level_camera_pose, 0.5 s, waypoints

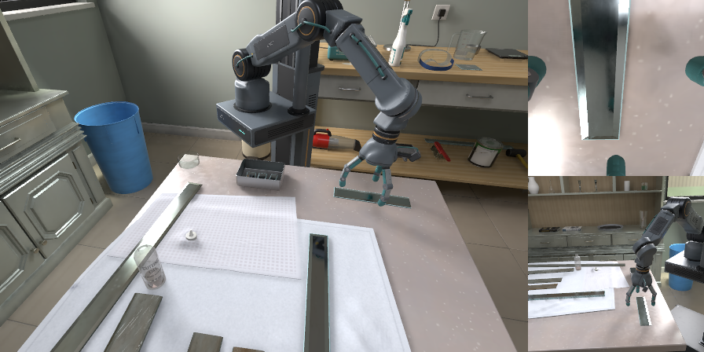R 290 496 627, -9 100 -3, -65 -8 -75, 116, tips 0 -66 149, 57 33 148, -57 33 148. Camera 546, 0 59 81, 100 0 0
R573624407491600497435492425116t500500500i500500500m500500500

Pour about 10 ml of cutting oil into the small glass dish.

R573624407491600497435492425142t500485498i512507498m486508498
